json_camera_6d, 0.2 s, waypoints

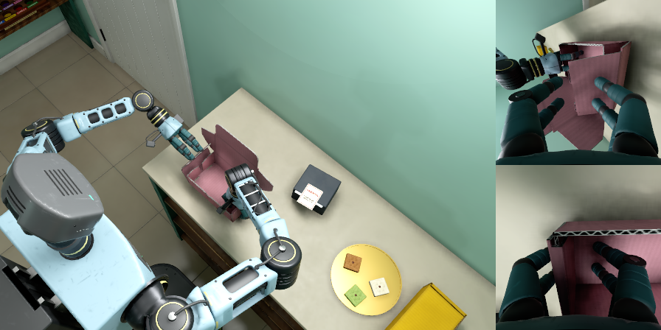R -26 138 1342, -1 47 88, -72 -61 32, 40, tips 18 -28 131, 19 28 131, -19 28 131, -19 -28 131. L -174 -41 1301, 67 71 22, -30 -1 95, 44, tips 19 30 131, 19 -30 131, -19 -30 131, -19 30 131. Base. Camera 1270, 1 -46 -89
{"right": {"position": [-0.026, 0.138, 1.342], "rotation": [-0.692, 0.636, -0.340, -0.722, -0.614, 0.319], "gripper": 0.040, "thumb": [0.018, -0.028, 0.131], "index": [0.019, 0.028, 0.131], "middle": [-0.019, 0.028, 0.131], "ring": [-0.019, -0.028, 0.131]}, "left": {"position": [-0.174, -0.041, 1.301], "rotation": [-0.676, 0.707, -0.208, -0.301, -0.008, 0.954], "gripper": 0.044, "thumb": [0.019, 0.030, 0.131], "index": [0.019, -0.030, 0.131], "middle": [-0.019, -0.030, 0.131], "ring": [-0.019, 0.030, 0.131]}, "base": [0.000, 0.000, 0.000]}

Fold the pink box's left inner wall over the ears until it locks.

{"right": {"position": [-0.027, 0.142, 1.349], "rotation": [-0.692, 0.637, -0.339, -0.722, -0.605, 0.336], "gripper": 0.049, "thumb": [0.018, -0.028, 0.130], "index": [0.019, 0.038, 0.133], "middle": [-0.019, 0.037, 0.133], "ring": [-0.019, -0.028, 0.131]}, "left": {"position": [-0.244, -0.094, 1.351], "rotation": [-0.677, 0.697, -0.237, -0.290, 0.043, 0.956], "gripper": 0.044, "thumb": [0.019, 0.029, 0.131], "index": [0.019, -0.030, 0.131], "middle": [-0.019, -0.030, 0.131], "ring": [-0.019, 0.030, 0.131]}, "base": [0.000, 0.000, 0.000]}
